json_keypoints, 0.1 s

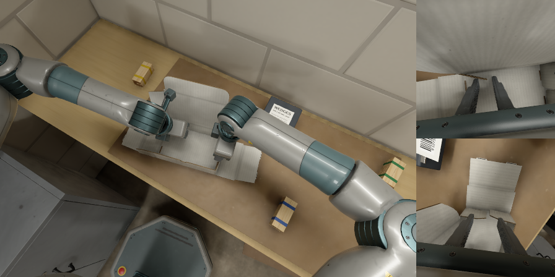R 574 -124 89, 0 11 -99, -100 -9 -1, 59. L 592 39 53, 30 -5 -95, 10 -99 8, 33. Base. Camera 354 -176 764, 33 15 -93, 37 -93 -1
{"right": {"points": [573.6, -136.6, 207.8, 613.2, -120.2, 89.0, 534.4, -126.9, 88.1]}, "left": {"points": [555.7, 45.6, 166.7, 594.5, 13.4, 54.7, 589.5, 65.6, 50.3]}, "base": [0.0, 0.0, 0.000]}

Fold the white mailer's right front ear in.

{"right": {"points": [573.1, -136.9, 195.0, 611.6, -120.7, 75.5, 531.1, -127.7, 75.9]}, "left": {"points": [537.1, 79.5, 190.3, 568.3, 40.8, 78.4, 563.8, 88.6, 71.1]}, "base": [-0.1, -0.1, 0.000]}
